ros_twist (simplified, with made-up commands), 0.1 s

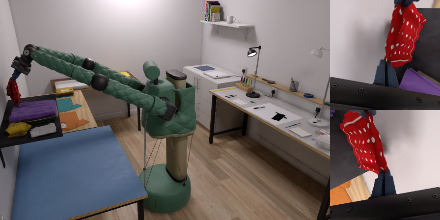R 1071 -184 556, 65 0 -76, 76 0 65, 3. L 1072 -60 555, 64 0 -77, -77 0 -64, 3. Base. Camera 830 1905 1065, -37 -84 -40, -91 41 0

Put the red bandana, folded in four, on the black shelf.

right_twist: {linear: {x: 0.000, y: -0.001, z: -0.080}, angular: {x: -0.01, y: -0.05, z: -0.01}}
right_gripper: {position: 0.004}
left_twist: {linear: {x: 0.003, y: 0.001, z: -0.082}, angular: {x: 0.04, y: -0.11, z: 0.00}}
left_gripper: {position: 0.005}
cmd_vel: {linear: {x: 0.000, y: 0.000}, angular: {z: 0.00}}
